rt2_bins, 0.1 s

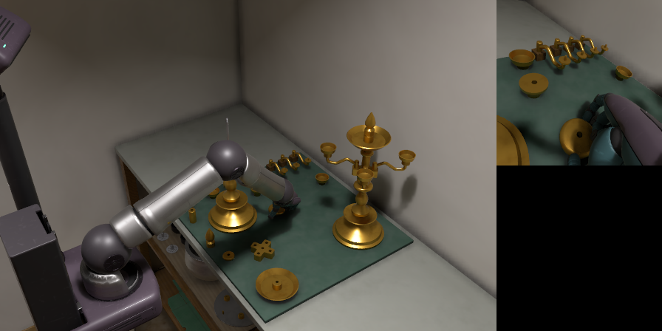R 680 187 13, -13 28 -95, 91 42 0, 32, tips 15 15 109, 15 79 110, 6 44 64, -10 41 57, -22 41 52. Base. Camera -157 -1001 1258, 42 69 -59, 84 -54 -3

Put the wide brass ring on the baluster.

0 128 128 128 128 128 128 211 128 128 128 128 128 128 128 128 128 128 128 128 128 128 128 128 128 128
